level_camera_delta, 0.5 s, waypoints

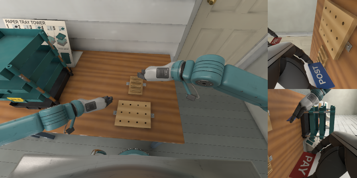R 63 347 311, -14 70 70, -99 -10 -10, 45, tips 16 5 125, 15 86 125, 6 44 69. L -157 482 261, 0 70 71, -99 11 -11, 44, tips 16 -7 124, 15 -88 125, 6 -44 69. Base. Camera 590, 0 83 56, 100 0 0

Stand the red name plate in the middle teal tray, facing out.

R502494493500499501485t499505500i500495500m500500499 L500500500500500500485t500495500i500504500m500500500 B500500500
